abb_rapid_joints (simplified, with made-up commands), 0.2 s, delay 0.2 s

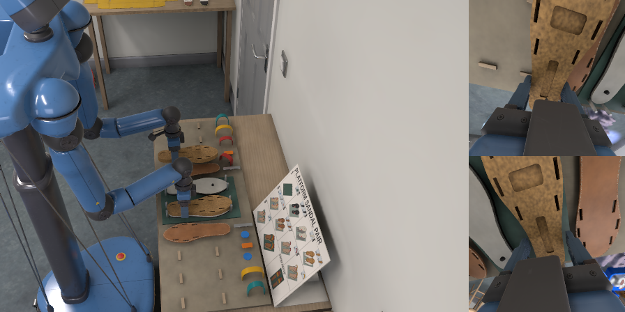R joints -26 2 98 0 -99 29, 411 -57 49, 0 0 -100, -6 -100 0, 74. L joints -1 -8 111 -1 -104 4, 384 215 71, 0 1 -100, 7 -100 -1, 60. Torso joints 776. Base. Camera 378 -1263 1526, 13 70 -70, 99 -14 4
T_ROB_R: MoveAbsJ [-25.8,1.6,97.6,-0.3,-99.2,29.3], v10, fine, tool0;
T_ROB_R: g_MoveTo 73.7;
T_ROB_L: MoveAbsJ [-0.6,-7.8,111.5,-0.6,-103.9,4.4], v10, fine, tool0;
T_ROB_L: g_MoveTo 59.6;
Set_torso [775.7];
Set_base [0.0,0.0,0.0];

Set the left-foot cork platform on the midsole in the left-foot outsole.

T_ROB_R: MoveAbsJ [-24.2,3.3,103.5,-0.3,-106.7,30.7], v200, fine, tool0;
T_ROB_R: g_MoveTo 51.7;
T_ROB_L: MoveAbsJ [-17.2,-2.6,108.9,-0.2,-106.5,21.1], v400, fine, tool0;
T_ROB_L: g_MoveTo 49.8;
Set_base [0.0,-0.1,0.0];
